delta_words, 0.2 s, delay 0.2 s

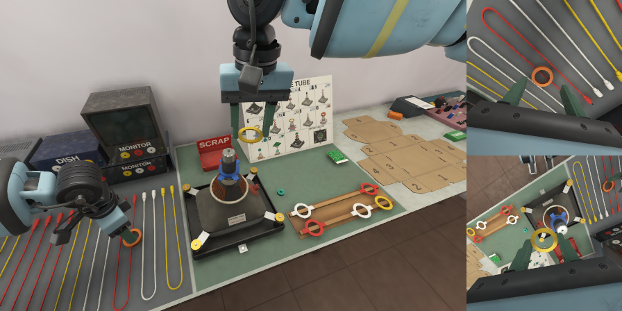R 35 218 296, 1 100 -1, -100 0 -6, 50. L -301 496 216, -1 100 0, -75 -1 67, 67. Base. Head 0 44. Camera 556, 0 70 72, 100 0 0

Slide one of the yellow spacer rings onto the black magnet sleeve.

R left 44 down 29 near 5 ccw 3 close 11 L right 1 B500500500
